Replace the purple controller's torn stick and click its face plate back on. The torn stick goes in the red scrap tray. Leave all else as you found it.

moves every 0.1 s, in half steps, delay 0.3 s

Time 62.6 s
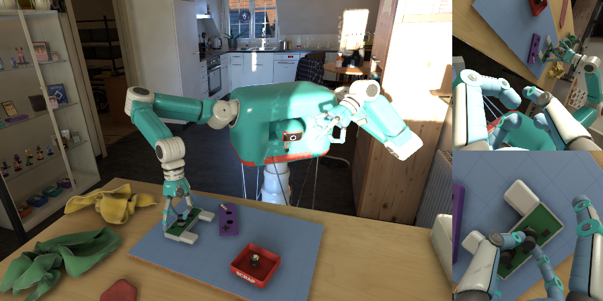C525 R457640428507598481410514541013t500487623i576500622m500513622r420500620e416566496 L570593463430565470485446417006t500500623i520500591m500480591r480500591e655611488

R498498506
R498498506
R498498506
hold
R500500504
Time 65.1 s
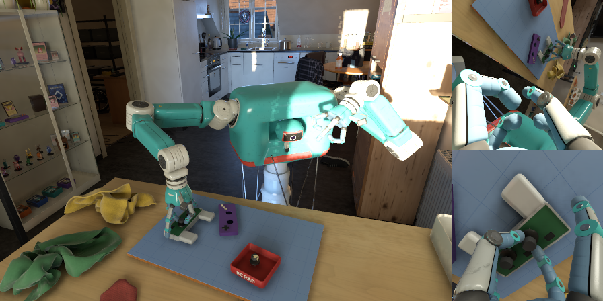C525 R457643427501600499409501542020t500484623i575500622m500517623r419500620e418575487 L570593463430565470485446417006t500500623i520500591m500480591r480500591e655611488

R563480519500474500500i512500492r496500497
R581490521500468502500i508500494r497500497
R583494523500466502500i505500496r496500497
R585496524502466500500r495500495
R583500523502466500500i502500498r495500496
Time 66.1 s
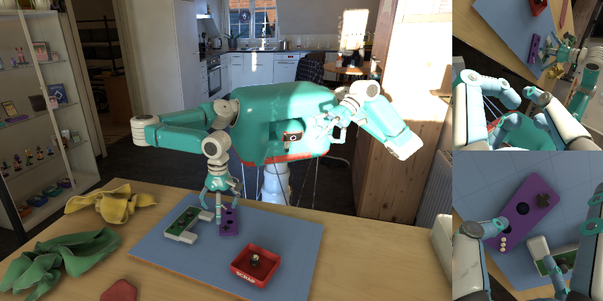C525 R491638436500600500400500497069t500459623i594500610m500541623r404500609e427585471 L570593463430565470485446417006t500500623i520500591m500480591r480500591e655611488

Rr497500497
hold
Rr497500497
R500498500i502500498r497500497
R500506498t500505499i501500499m500492499r498500498
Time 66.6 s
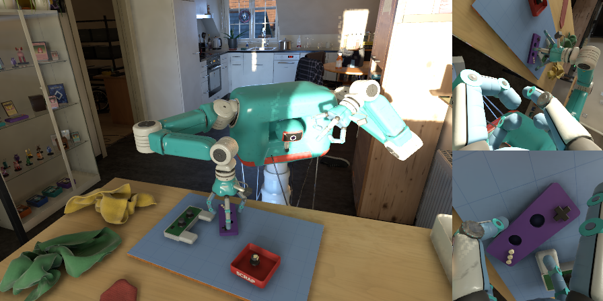C525 R493642437500600500400500494069t500459623i594500610m500541623r407500611e428588470 L570593463430565470485446417006t500500623i520500591m500480591r480500591e655611488

R502514496t500502500i502500498m500498500r497500497e500502498
R500516498t500507500i501500499m500490499r497500498
R500514500t500499501i503500497m500502501r498500498
R500514502r497500497
R500512500
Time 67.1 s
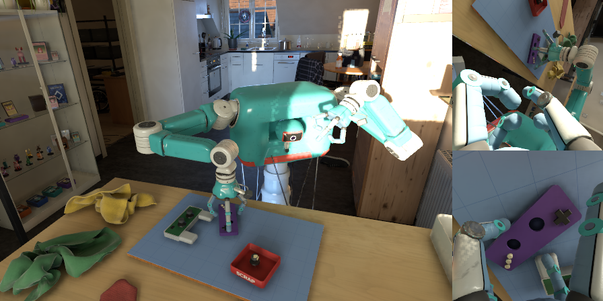C525 R493645436500600500400500494061t500462623i594500611m500537623r407500612e429589470 L570593463430565470485446417006t500500623i520500591m500480591r480500591e655611488

R500506500t500499500i502500498m500502500r498500498
hold
hold
R500498504t500504500i503500497m500496500
R498500506t500505500m500495500
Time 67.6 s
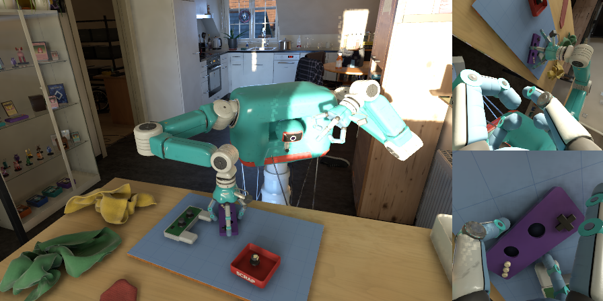C525 R493648436500600500400500495065t500461623i593500611m500539623r404500609e429590470 L570593463430565470485446417006t500500623i520500591m500480591r480500591e655611488

Rt500505500m500495500
R498500502t500505500m500495500
Rt500501500m500499500
R500498502t500514496i502500498m500480494r502500502
Rt500527488i499500500m500463481r504500503
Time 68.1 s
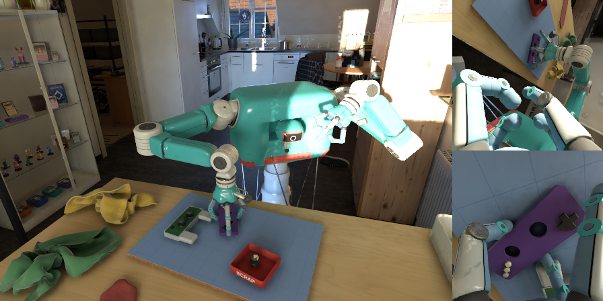C525 R493648436500600500400500494056t500466624i593500611m500534623r404500608e428590470 L570593463430565470485446417006t500500623i520500591m500480591r480500591e655611488

Rt500536480i497500502m500454469r505500504
Ri496500503r505500504
R500492502i497500502m500454469r505500504
R500474502i498500501r505500504
R496454502r506500504
R478442499500508500500i501500499r506500504
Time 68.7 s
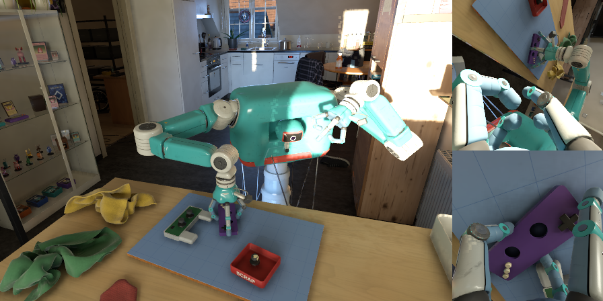C525 R493648437500600500400500494051t500468622i586500617m500533623r410500613e428590470 L570593463430565470485446417006t500500623i520500591m500480591r480500591e655611488

R458440496500516500500r506500503
R438460495500526500500r506500503
R424484495500532500500r506500503
R416496493500534500500
R416496493500534500500
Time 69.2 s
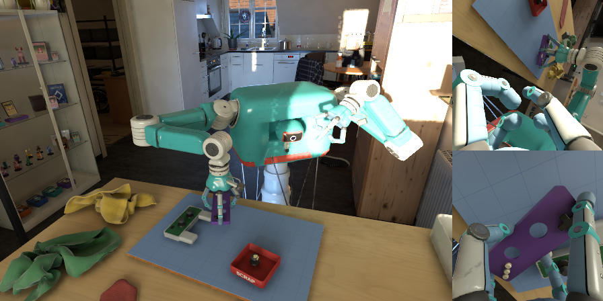C525 R484636436500600500400500506051t500468622i582500620m500533623r419500619e424581476 L570593463430565470485446417006t500500623i520500591m500480591r480500591e655611488

R420498493500532500500i503500498r504500502
R426498495500530500500
R442502498500522500500
R462504498500514500500
R482502499500508502500
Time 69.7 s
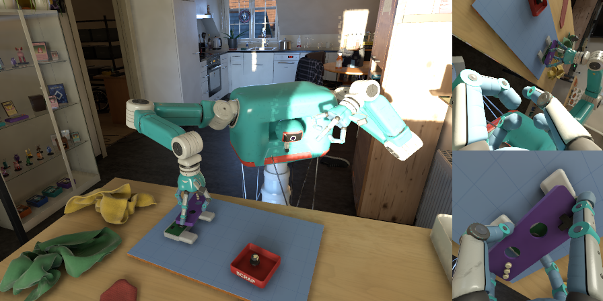C525 R463636433500600500407500536051t500468622i582500619m500533623r420500619e418572489 L570593463430565470485446417006t500500623i520500591m500480591r480500591e655611488

R496500500
R502498502500500500500
hold
hold
R502506500498498502500
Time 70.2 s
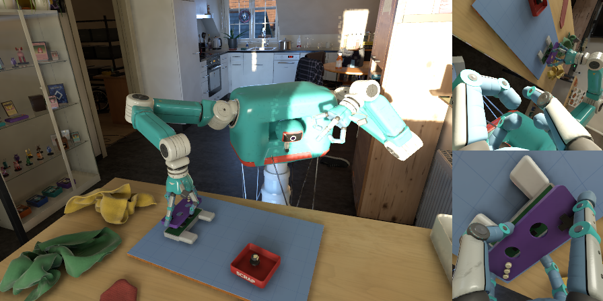C525 R458637433500600500410500543051t500468622i582500619m500533623r420500619e417570492 L570593463430565470485446417006t500500623i520500591m500480591r480500591e655611488

R502516500498498506500
R502522500
R500522500
R500522502
R500520502
R500512502
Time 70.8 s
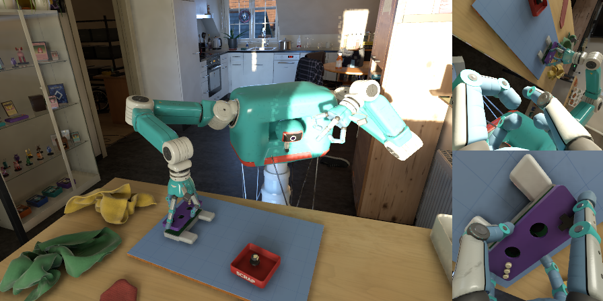C525 R458641433497600499409498542051t500468622i582500619m500533623r420500619e417573490 L570593463430565470485446417006t500500623i520500591m500480591r480500591e655611488

hold
hold
hold
R498504502
R498510502
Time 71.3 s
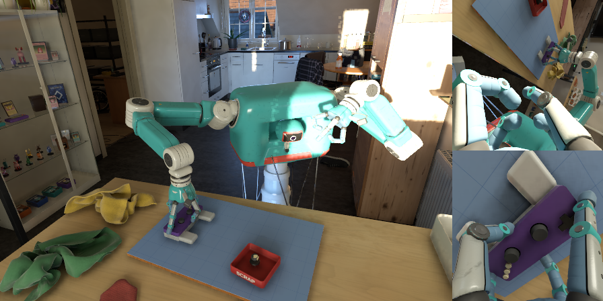C525 R458644433498600499409498542051t500469622i583500619m500533623r420500619e417574490 L570593463430565470485446417006t500500623i520500591m500480591r480500591e655611488

R498514500
R498520500
R498524502
R498526502
R498526502
R496528502
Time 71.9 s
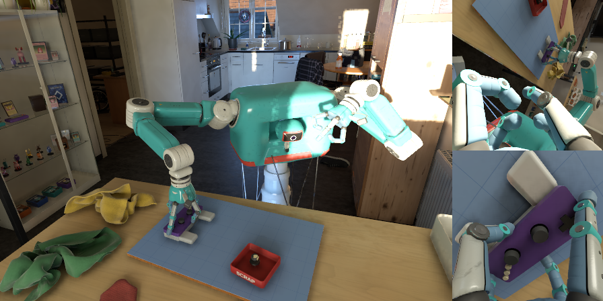C525 R458645433498600498409499542051t500469622i583500619m500533622r419500619e417574489 L570592463430565470485445418006t500500623i520500591m500480591r480500591e655611488

R496530502
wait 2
R498502500
R498502502
R500498502502500500500
R500488502
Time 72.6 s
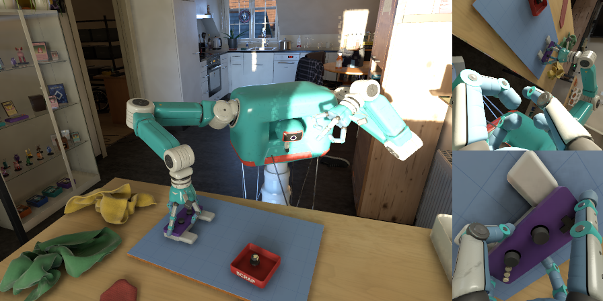C525 R458645433498600499409498542051t500469621i583500619m500534622r419500619e417574489 L570593463430565470485446418006t500500623i520500591m500480591r480500591e655611488

R500488500
hold
hold
hold
R500500502
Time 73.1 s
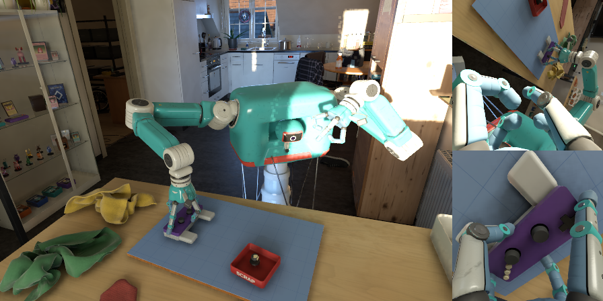C525 R458644433498600500409498542051t500469621i583500619m500534622r419500619e417574489 L570592463430565470485446417006t500500623i520500591m500480591r480500591e655611488

R500502502
R500504502
R500502500t500526488i501500499m500461480r503500502
R500500502t500509497m500485496r501500501
R500502502t500499500i501500500m500500501r501500500
R500500502t500498500m500501500r501500500
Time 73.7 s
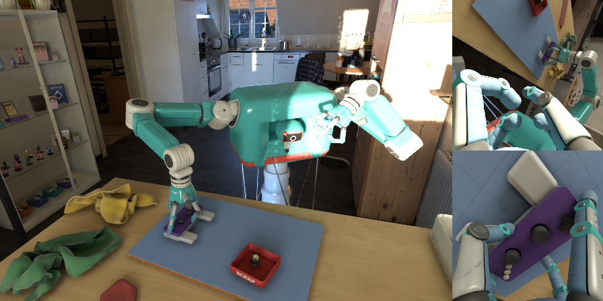C525 R458645433498600500409498542051t500469621i583500619m500534622r419500619e417575489 L570592463430565470485446418006t500500623i520500591m500480591r480500591e655611488

Rt500497500m500502500
R500498500t500497500m500503500
R500494500t500486501i506500496m500512500r495500497
R500476500t500479501i509500494m500520500r490500494
R500458502t500482501i510500492m500517500r489500493
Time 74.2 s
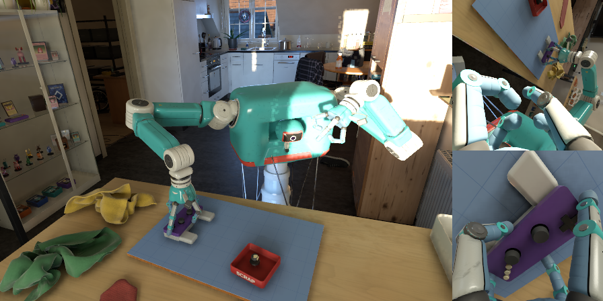C525 R458645433497600500409498542059t500465622i583500619m500537623r419500619e417575489 L570593463430565470485446417006t500500623i520500591m500480591r480500591e655611488

R502440506494500502500i507500494m500510500r490500493
R502430510486500505500i506500495
R503436514478502507500r496500497
R503446516472500509500i505500495
R503454516470500509500i503500498r499500499
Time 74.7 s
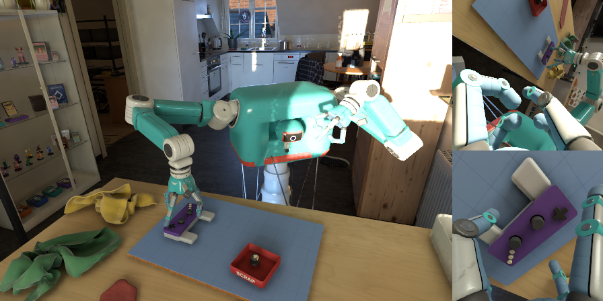C525 R459633433496600495409498542098t500444623i592500613m500556623r406500610e417568493 L570593463430565470485446417006t500500623i520500591m500480591r480500591e655611488

R505456516470500509500i502500498
R505458516472500509500
R505462516474500509500i501500499r498500498
R504470512480500505500r497500497
R502478508486500503500
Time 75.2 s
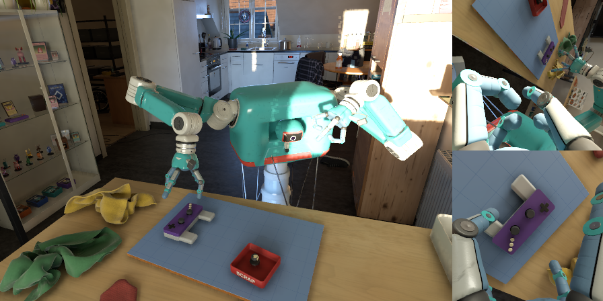C525 R460621437487594468409502542099t500444623i596500609m500556623r406500610e418555506 L570593463430565471485446417006t500500623i520500591m500480591r480500591e655611488

R500488504
hold
R500498502500500500500
R500498502
hold
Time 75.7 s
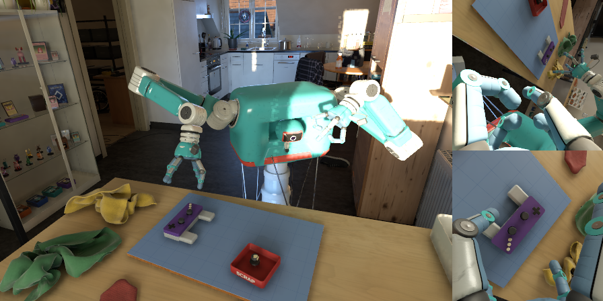C525 R460616438485589458409504542099t500444623i596500608m500556623r406500610e419550511 L570593463430565470485446417006t500500623i520500591m500480591r480500591e655611488

hold
hold
hold
hold
hold
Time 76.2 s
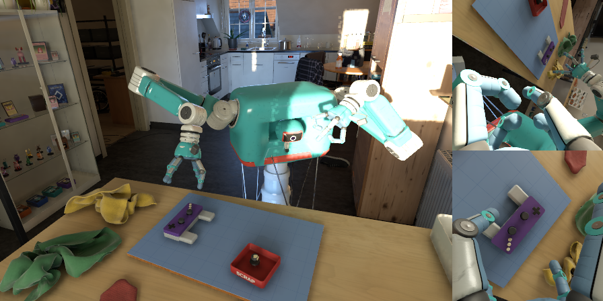C525 R460616438484589458409504542099t500444623i596500608m500556623r406500610e419550511 L570593463430565470485446417006t500500623i520500591m500480591r480500591e655611488

hold
hold
hold
hold
hold
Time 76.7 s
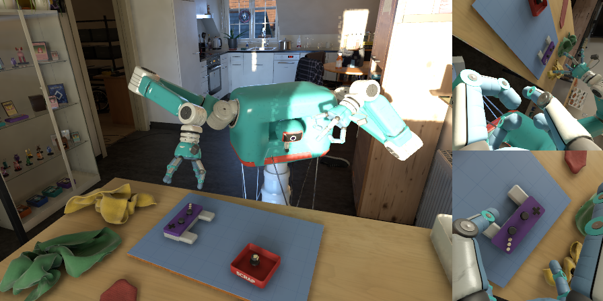C525 R460616438484589458409504542099t500444623i596500608m500556623r406500610e419550511 L570593463430565470485446417006t500500623i520500591m500480591r480500591e655611488

done
